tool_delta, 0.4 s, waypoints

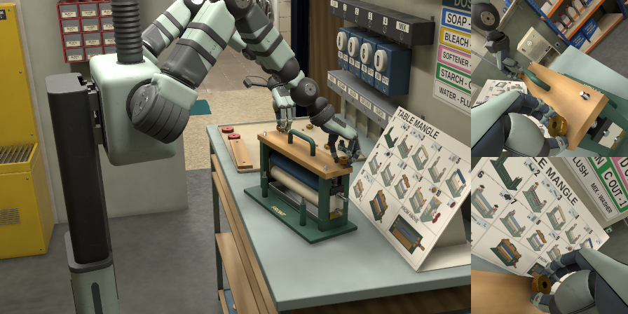R 253 543 1304, 0 100 -3, 98 -1 -20, 19, tips 14 24 104, 20 57 105, 5 55 106, -8 36 47. L 121 545 1577, 1 100 -6, -34 6 94, 20, tips 12 -24 105, 21 -58 106, 5 -55 106, -8 -34 55. Base. Camera 1605, -1 38 93, 100 3 0

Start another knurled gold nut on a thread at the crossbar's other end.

R503498500502500533485t501509498i499493498m500493498r500500500 L501503502499503532485t500500500i497515495m500500500r500500500 B500500500
